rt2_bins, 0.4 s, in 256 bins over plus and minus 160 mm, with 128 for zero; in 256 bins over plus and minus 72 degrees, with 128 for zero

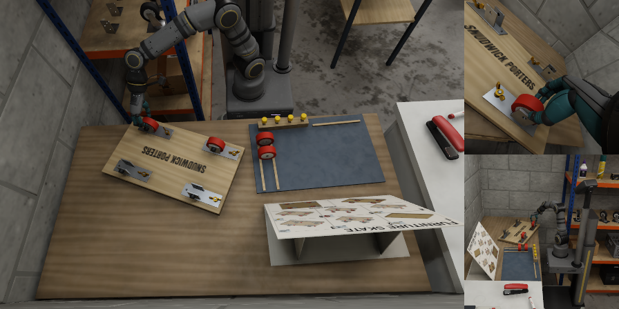R 299 -384 93, 2 3 -100, 93 -37 0, 25, tips 13 19 105, 21 57 106, 6 57 105. Base. Camera 842 -33 890, -44 -4 -90, 1 100 -5

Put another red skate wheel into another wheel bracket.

0 140 169 151 132 127 134 101 128 122 128 128 135 128 128 136 128 128 128 128
